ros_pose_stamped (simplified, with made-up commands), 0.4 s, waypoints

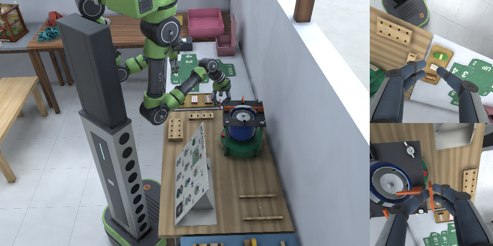R 373 -312 301, -1 3 -100, -61 79 4, 1, tips 0 -10 145, 12 8 147, -12 8 147. L 472 101 303, 0 0 -100, 53 85 0, 20, tips 0 19 146, 12 -18 147, -12 -18 147. Base. Camera -746 -1075 1327, 56 51 -65, 65 -76 -4
right_pose: {position: {x: 0.3734, y: -0.3119, z: 0.3011}, orientation: {x: 0.322, y: -0.947, z: -0.018, w: 0.002}}
right_gripper: {position: 0.0012}
right_thumb: {thumb_x: 0.0000, thumb_y: -0.0100, thumb_z: 0.1446}
right_index: {index_x: 0.0115, index_y: 0.0084, index_z: 0.1468}
right_middle: {middle_x: -0.0115, middle_y: 0.0084, middle_z: 0.1466}
left_pose: {position: {x: 0.4719, y: 0.1011, z: 0.3033}, orientation: {x: -0.278, y: -0.961, z: -0.001, w: 0.000}}
left_gripper: {position: 0.0199}
left_thumb: {thumb_x: 0.0000, thumb_y: 0.0188, thumb_z: 0.1458}
left_index: {index_x: 0.0115, index_y: -0.0181, index_z: 0.1470}
left_middle: {middle_x: -0.0115, middle_y: -0.0183, middle_z: 0.1469}
base: {forward: 0.0000, left: 0.0000, turn_left: 0.000}

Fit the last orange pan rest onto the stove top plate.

right_pose: {position: {x: 0.3737, y: -0.4341, z: 0.3201}, orientation: {x: 0.310, y: -0.950, z: -0.022, w: 0.005}}
right_gripper: {position: 0.0002}
right_thumb: {thumb_x: 0.0000, thumb_y: -0.0005, thumb_z: 0.1406}
right_index: {index_x: 0.0115, index_y: 0.0006, index_z: 0.1433}
right_middle: {middle_x: -0.0115, middle_y: 0.0002, middle_z: 0.1434}
left_pose: {position: {x: 0.4724, y: 0.1010, z: 0.3031}, orientation: {x: -0.278, y: -0.960, z: -0.001, w: 0.000}}
left_gripper: {position: 0.0202}
left_thumb: {thumb_x: 0.0000, thumb_y: 0.0189, thumb_z: 0.1458}
left_index: {index_x: 0.0115, index_y: -0.0186, index_z: 0.1470}
left_middle: {middle_x: -0.0115, middle_y: -0.0184, middle_z: 0.1469}
base: {forward: 0.0000, left: 0.0001, turn_left: 0.000}
